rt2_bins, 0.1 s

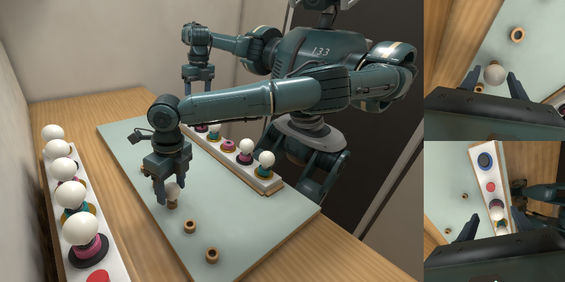R 330 -243 992, 0 0 -100, -100 2 0, 70. L 596 37 894, 0 1 -100, -94 -33 0, 59. Base. Camera 775 403 1287, -54 -66 -52, -80 60 5

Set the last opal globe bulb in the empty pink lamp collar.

0 128 128 128 128 128 128 94 128 129 126 128 128 128 119 128 128 128
